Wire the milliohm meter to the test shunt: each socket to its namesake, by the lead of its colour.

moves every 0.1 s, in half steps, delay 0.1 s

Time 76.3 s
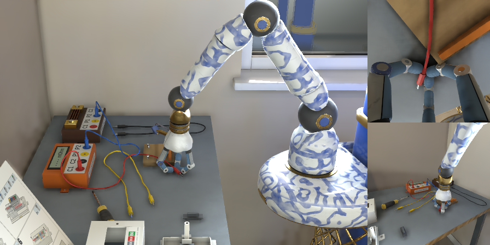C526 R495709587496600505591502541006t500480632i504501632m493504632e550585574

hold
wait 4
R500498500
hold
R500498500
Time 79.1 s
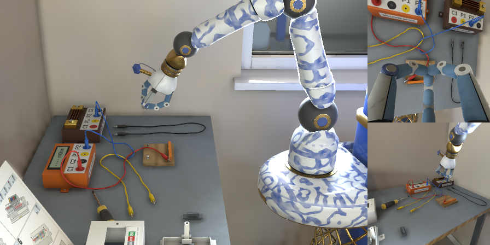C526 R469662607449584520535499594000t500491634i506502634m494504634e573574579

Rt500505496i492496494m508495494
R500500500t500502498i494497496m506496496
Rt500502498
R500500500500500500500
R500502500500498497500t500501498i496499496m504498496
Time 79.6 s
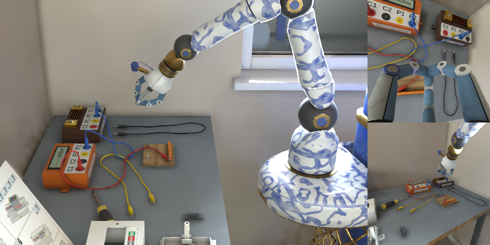C526 R466661610442579522533498594000t500492633i506503634m494504634e572574580

R500508500498496493500t500496499i502502498m498501498
R503516500498490484500t500491500i508506498m492505498
R507526498498482476500t500490500i510507499m490506499
R510538496497476469500t500493500i508505500
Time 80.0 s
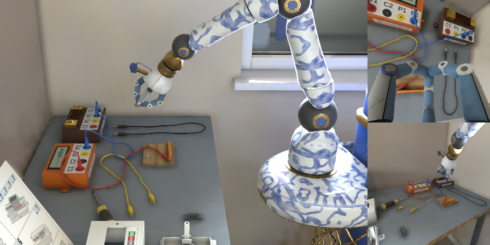C526 R466663610446582519529497596005t500488633i509504632m492505633e570575581

R513550493495470465500
R515560493495468459500
R517568494495468459500
R515574493495468459500
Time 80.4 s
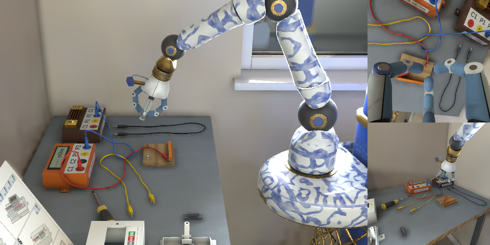C526 R469673608465593508508494599022t500481632i516509632m484510632e561579586

R515578493495470459500
R510574493497474463500
R506568497497478472500
R504552499500486483500
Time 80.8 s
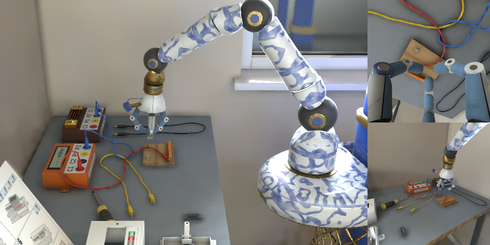C526 R473689607493600501485498599022t500481633i516509633m484510633e547588590

R503538500
R500522500
hold
hold
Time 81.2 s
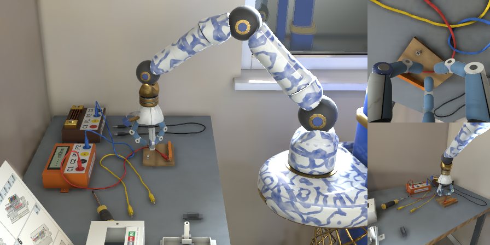C526 R473698607500600500479500598022t500481633i516509633m484510633e541593592

hold
hold
R509510508500484500500
R517522517500472500500
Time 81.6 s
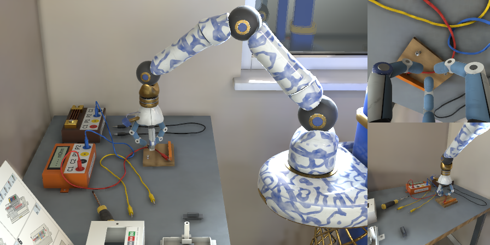C526 R474698607500600500478500598022t500481633i516509633m484510633e541593592

R519528518500478500500
R514526514
R509524508
R504520504
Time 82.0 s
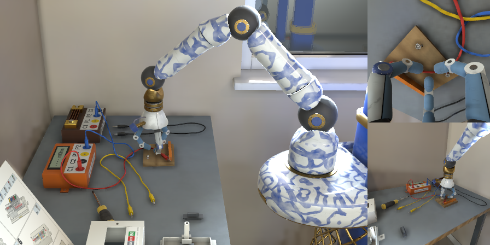C526 R477703610500600500466500594022t500481633i516509633m484510633e541593594

R501512501
R500504500
hold
hold
R500500500t500505501i496498501m504498501
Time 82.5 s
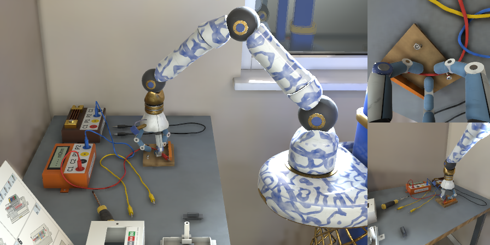C526 R477705610500600500466500594022t500481632i516509632m484510632e540594595

hold
R500500500t500505500i496498500m504497500
Rt500504500i495497500m504497500
Rt500504500m499500500
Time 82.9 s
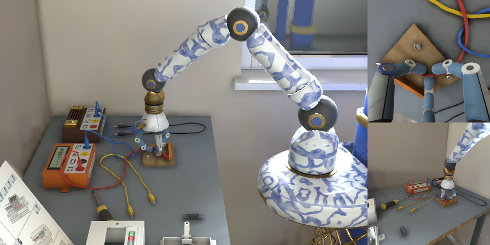C526 R477705610500600500466500594012t500486633i512507633m487507633e540594595

Rt500504500i496497500m499501500
Rt500504500i496497500
Rt500505500i496497500
Rt500505500i495498500
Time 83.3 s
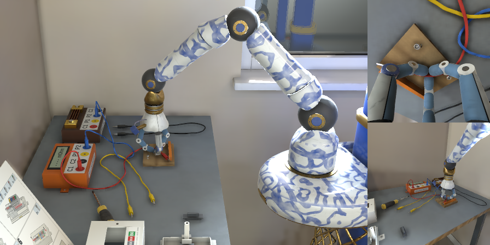C526 R477705610500600500466499594006t500491633i508504633m487508633e540594595

R500498500t500505500i495498500
R500496500t500506500
R500490500t500507499i494496499
R500486500t500503497i497498497m501498499
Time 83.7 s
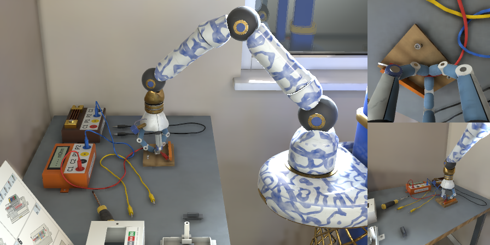C526 R477704610500600500466500594003t500495635i506504635m487509633e541594595

R500482500t500505496i493494494m506496497
Rt500508493i489492490m510494494
Rt500510493i488491489m510493493
Ri488491490m509494494
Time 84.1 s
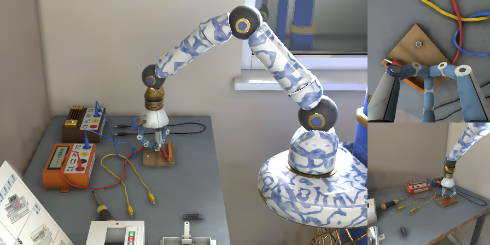C526 R477702610500600501466499594000t500495634i505505634m489507632e542593594

R500498500
hold
hold
hold
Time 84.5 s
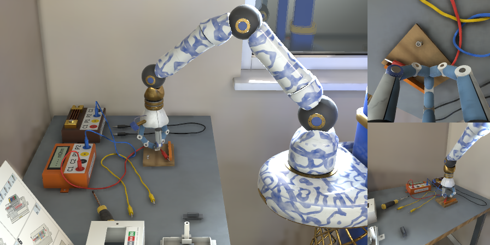C526 R477702610500600500466500594000t500496633i504505634m490507632e542593594

R500494500
R499486499
R499476496
R499468496
R498458493
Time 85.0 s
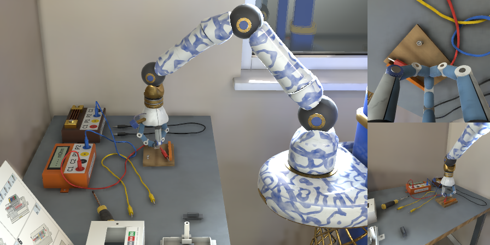C526 R477699610500600501466499594000t500496633i504505634m490507632e543592594

R498448487
R501446465499500499500
R505452441
R509472419e521480473
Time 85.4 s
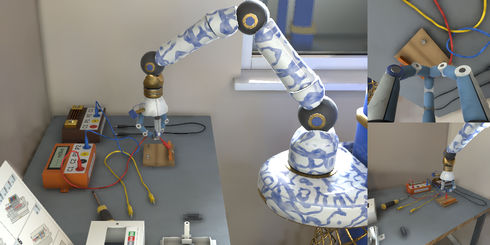C526 R477689606500600500466500594000t500496633i504505634m490507632e547588591

R512494411e515486473
R513506409
R513510406
R513516409
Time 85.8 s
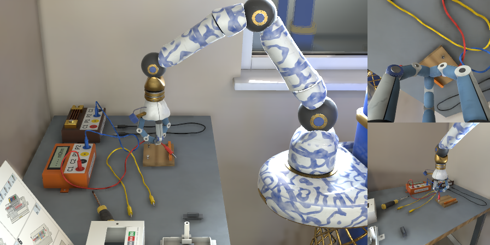C526 R479686589500600500466500594000t500496633i504505634m490507632e550585585

R509524416
R502540441
R495552470
R490552496
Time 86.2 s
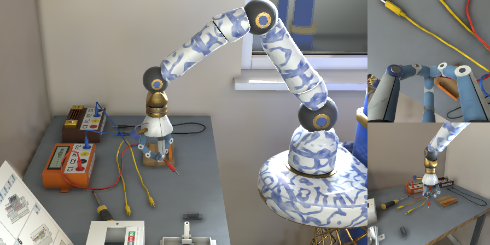C526 R481692572500600500466500594000t500496633i504505634m490507632e549585579

R490542507
R490536513
R490536513
R492532511
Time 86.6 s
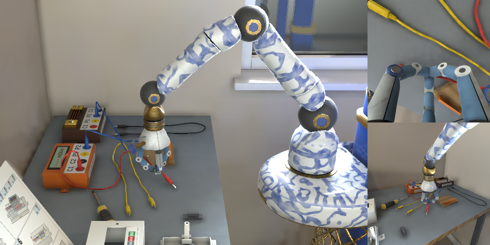C526 R479701572501600500466500594000t500496633i504505634m490507632e543590579

R493526510
R494518509
R496512507
R497506503
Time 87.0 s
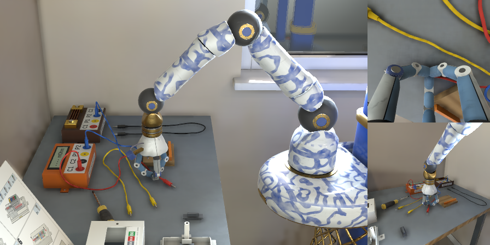C526 R477707574501600500466500594000t500496633i504505634m490507632e539593579

hold
hold
hold
R501500501t500506495i492492492m506496495
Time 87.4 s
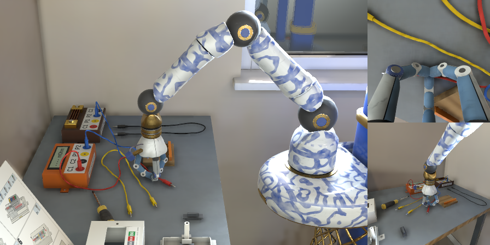C526 R477708575500600500466500594000t500496633i504505634m490507632e539593580

Rt500496498i501498496m500499498
R500500500t500485500i512504498m493503500
Rt500483500i515507499m491505501
Rt500484501i515508500m490506502
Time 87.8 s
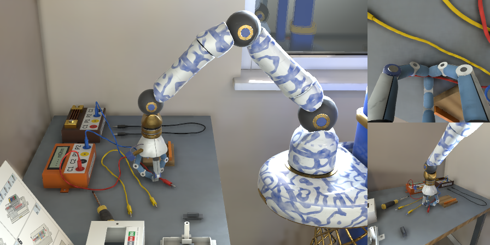C526 R477708575500600500466500594005t500490632i507505632m488507631e539593580

Rt500493500i508504501m495503501
hold
Rt500501499
hold
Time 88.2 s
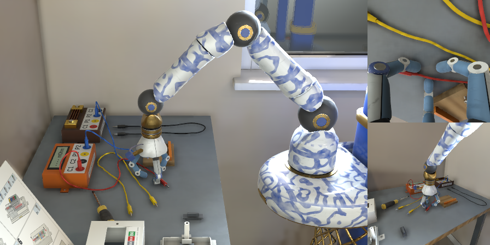C526 R477708575500600500466500594031t500476633i520512633m480511633e539593580

hold
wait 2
R500492500
R500482500
R501474499500520500500
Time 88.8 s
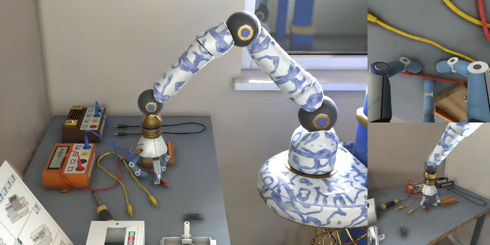C526 R477707575500600500466500594030t500477632i520512633m480511633e539593580

R506472497500558500500
R507476493500588500500i499500500
R508486491500596500500e511490477
R507492493500596500500
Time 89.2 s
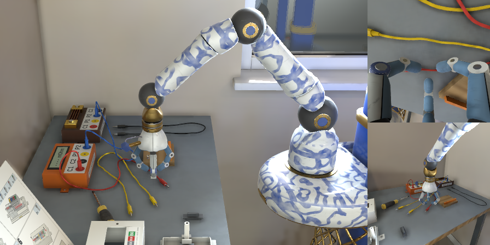C526 R478702574500600500501500600030t500477632i520512633m480511633e542590576

R507496496500596500500
R506498494500576500500
R504498496500540500500
R501500499
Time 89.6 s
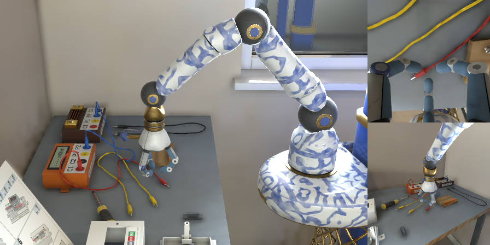C526 R479701573500600500562500579030t500477632i520512633m480511633e543589571

hold
hold
R514510503500516500500
R527522501500534500500
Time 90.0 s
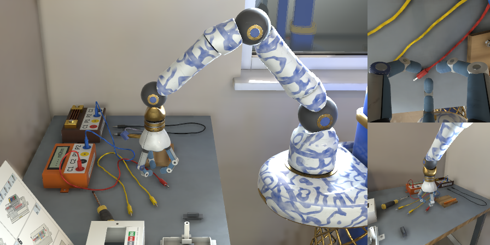C526 R479701573500600500566500576030t500477632i520512633m480511633e544589571

R527528495500540500500
R517528491500536500500
R510526493500522500500
R504522496
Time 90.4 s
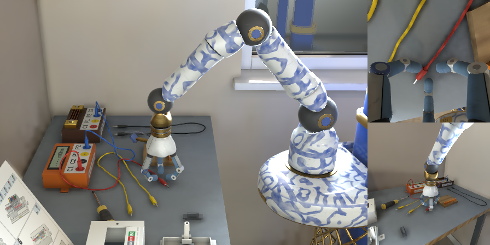C526 R484707572500600500582500557030t500477632i520512633m480511633e544589568

R501514499
hold
Ri501500501
Rt500500501
Rt500502501i499499501m502499501
Rt500504501i496498501m504498501
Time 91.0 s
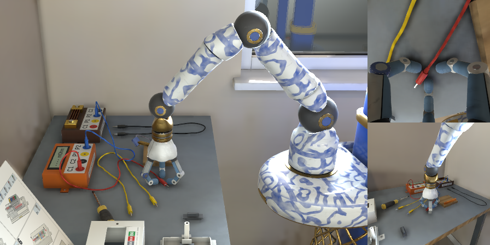C526 R484709572500600500584500554029t500477632i519511632m480511632e543590568

R501506499
Rt500504500i496498500m504498500
Rt500503500i496498500m504498500
Rt500503501i496498501
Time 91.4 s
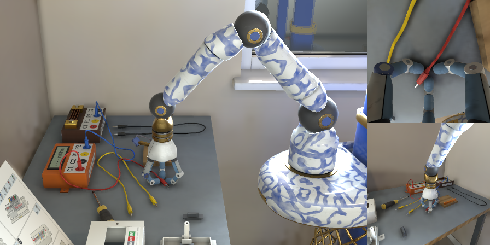C526 R485709571500600500584500554019t500482632i515509632m485509632e543590568

R500504500t500503501i497498501m503498501
Rt500498501i497498501m498501501
Rt500499500i501500500m499500500
Rt500502499i497498498m503498498
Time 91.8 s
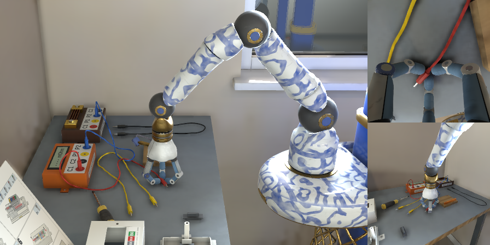C526 R485709571500600500584500554015t500483632i511507632m486508632e543590568

Rt500505497i494496496m507496496
Rt500507497i492495495m509494495
hold
hold
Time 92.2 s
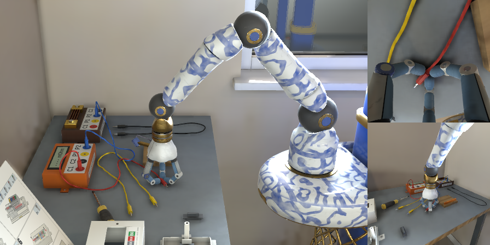C526 R484709571500600500584500554009t500485631i508506630m490507630e543590568

hold
hold
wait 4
R501500499
R501494499
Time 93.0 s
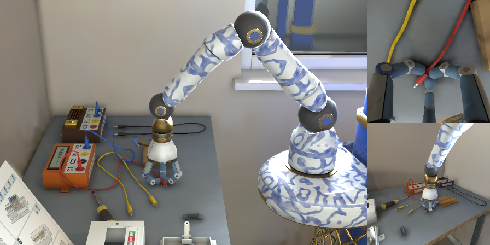C526 R484709571500600500584501554007t500485631i506506629m491507630e543590568

R500484500
R500472500
R500466500
R500474500
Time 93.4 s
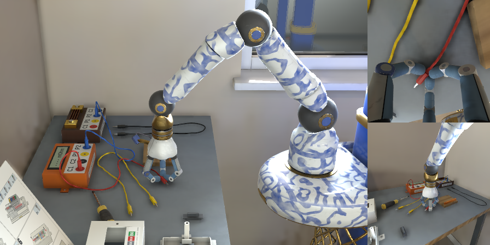C526 R485706571500600500584500554007t500484632i506506629m491507630e544589568

hold
hold
hold
R496482507t500510494i492493494m509493493
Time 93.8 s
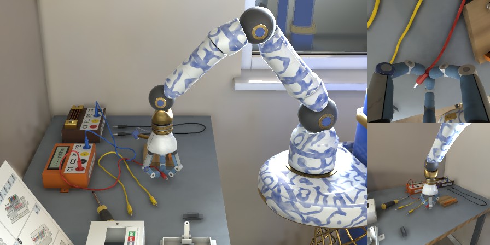C526 R484703571500600500584500554007t500485632i506506629m491507630e546588568

R490458516500496500500t500513492i489492491m512491490
R482430524500484503500
R475412531502470507500t500514492i489491490m512490490
R471398541506454520500t500513492
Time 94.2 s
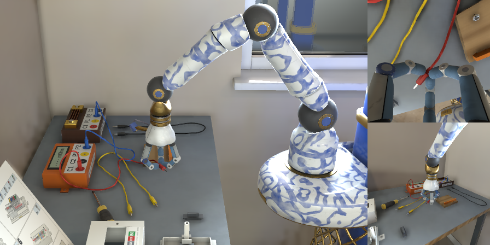C526 R483695574499600500581501558006t500485631i505506629m492508630e549586570

R468396550510444532500i489490489m512489489
R461408560517442539500
R451430570525444544500
R442454580532448545500
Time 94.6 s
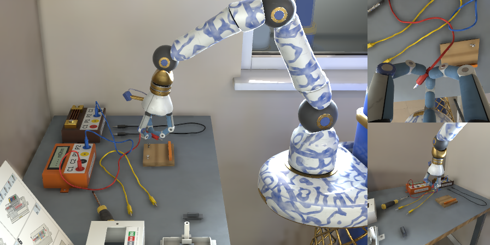C526 R475675584479598503554509584006t500486632i505506630m493508630e561578575

R439472586537454545500
R433490591543462548500
R431504594546468550500
R431510597542480552500
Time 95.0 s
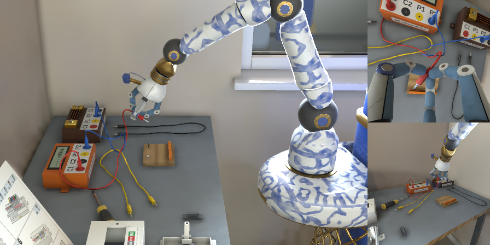C526 R461668602446583514521497598005t500486632i505506630m493508630e565577579

R429512599533488555500e444530532
R426514599523490556500e430544552
R419516594516486558500e419560569
R411520586512484554500
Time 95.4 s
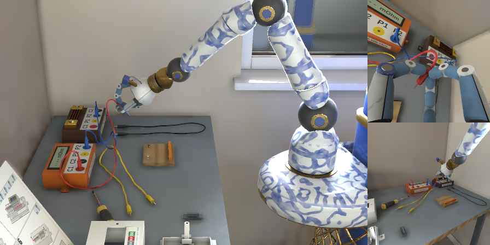C526 R445668622419553523514479597005t500486632i505506630m493508630e554582587

R406526568509480548500
R416540544505482538500
R432550521502484527500
R459550505500490514500
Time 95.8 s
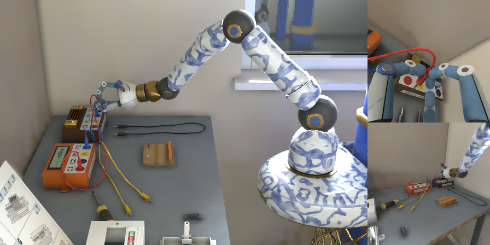C526 R426672637404523514509476597005t500486632i505506630m493508630e537600602

R486544500
R499526499
R500510500499500501500
hold
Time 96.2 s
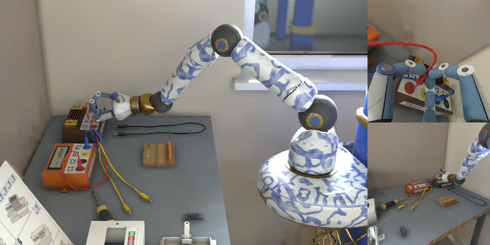C526 R421680637402517510506476597005t500486632i505506630m493508630e531610606

hold
R494514497t500512493i489489488m511488489
R490526496
R490526499
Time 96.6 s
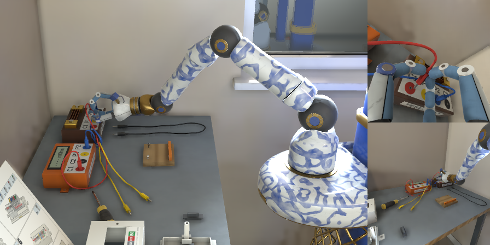C526 R421681637402516510506476597005t500486632i505506630m492508630e530611607

R493518504
R494510506
R494510506
R497508503
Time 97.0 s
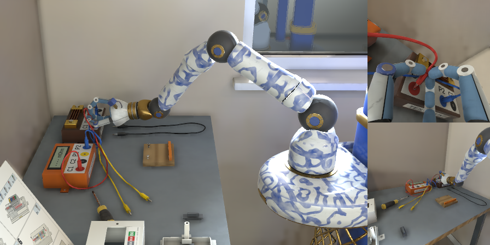C526 R419686638402516510506477597005t500486632i505506630m492507630e528615607

R500508500
hold
hold
Rt500514491i488490488m513489488
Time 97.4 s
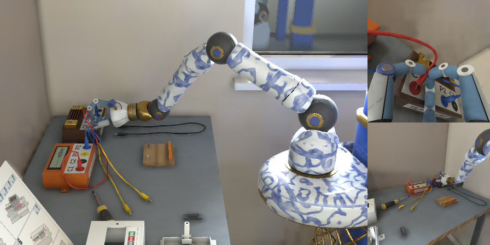C526 R418687638402516510506477597005t500486632i505506630m493507630e528616608

hold
hold
hold
hold
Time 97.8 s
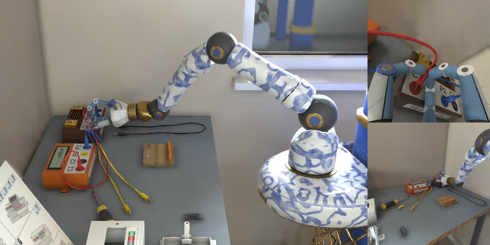C526 R418687638402516510506477597005t500486632i505506630m493508631e528616608

hold
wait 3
R503502503493502487500t500516489i485489485m516488485
R504500504484504476500t500521484i480486477m521485477
R509502506481504471500t500522484i479485476m521484476
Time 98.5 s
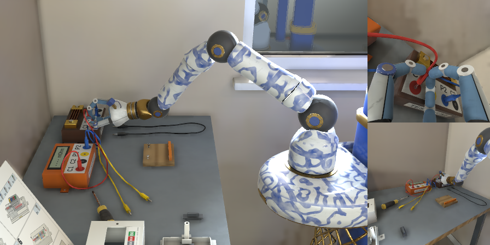C526 R419687638403522510506479598005t500486632i505506630m493508631e528615608

R510504504480504469500m522483475
R511506506480506469500t500521484i479484475
R514510505481508468500t500522483i477484474m522482474
R511516503483508466500i477484473m521482473
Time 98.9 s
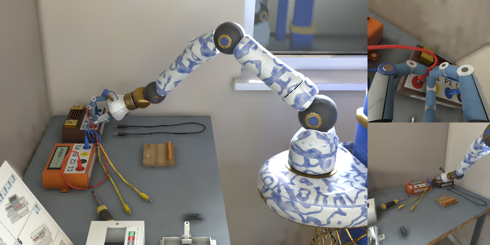C526 R420687639410543509507492599005t500487632i506506632m495508632e533609610

R509518503483508469500m521482473
R504520507488506480500
R503520506
R497528503500500497500t500523482i476484473
